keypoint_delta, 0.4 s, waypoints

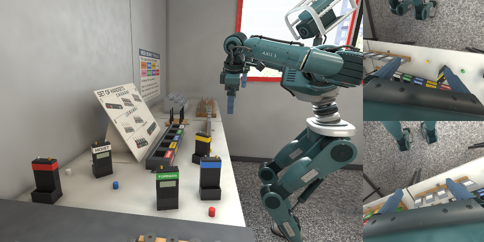R 349 83 1116, 0 100 0, -32 0 -95, 110. L 190 119 732, 10 94 32, -29 34 -90, 110. Base. Camera 346, 0 26 97, 100 -2 0

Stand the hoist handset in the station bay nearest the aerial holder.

R500500500 L463497596480495481526519469 B500500500
